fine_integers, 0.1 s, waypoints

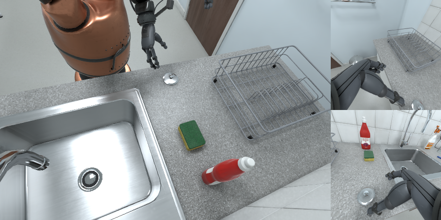R 457 -149 280, 56 15 -81, 9 -99 -13, 81, tips 13 -10 103, 20 89 104, 5 90 105, -8 34 55. L 511 57 410, 30 -69 -66, -66 -65 37, 81, tips 13 10 103, 18 -89 104, 3 -89 105, -11 -90 102. Camera 614 -608 738, -9 49 -87, 90 41 14
45738,-14917,28021,-28543,-640,-8960,8060,1275,-1010,10308,1968,8860,10436,538,9041,10505,-839,3369,5515,51124,5654,40968,22866,-7538,7325,8060,1260,1026,10333,1776,-8897,10428,336,-8946,10527,-1057,-9014,10208

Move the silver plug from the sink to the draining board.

44466,-15245,29210,-28558,-628,-8938,8060,1287,-1011,10301,1977,8881,10429,490,9046,10487,-839,3355,5487,51109,5668,41023,22869,-7537,7331,8060,1260,1026,10333,1776,-8897,10428,336,-8946,10526,-1058,-9014,10208
